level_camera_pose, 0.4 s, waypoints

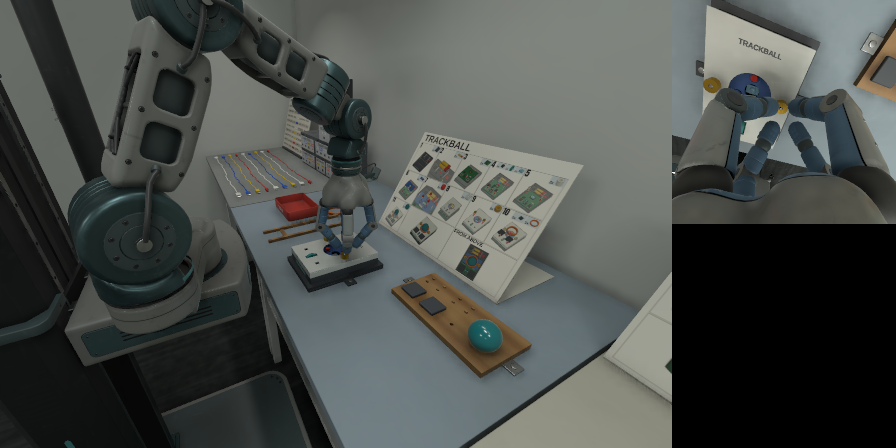R 15 335 584, -1 100 1, 2 1 -100, 24, tips 0 -22 156, 20 0 156, 0 21 156, -20 0 157. Base. Camera 1224, -1 45 90, 100 2 0
R504584396499600501502501400024t500500500i500500500m500500500r500500500 B500500500

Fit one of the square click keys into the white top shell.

R518585387499600500520500402003t500506498i493500497m500492497r508500496
